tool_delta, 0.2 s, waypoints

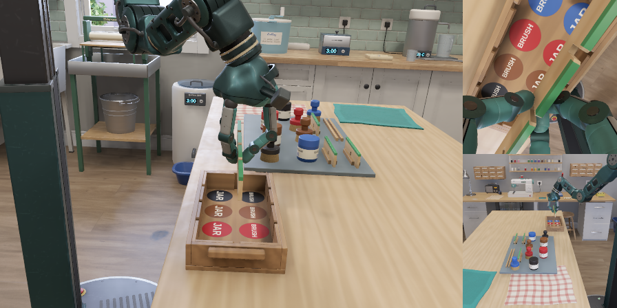R 18 239 630, -9 100 2, -100 -9 1, 2, tips 0 -15 150, 6 3 151, -6 3 151. Base. Camera 1251, 2 35 93, 100 -4 0

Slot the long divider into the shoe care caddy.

R500500500500500500504t500510495i482489487m518489487
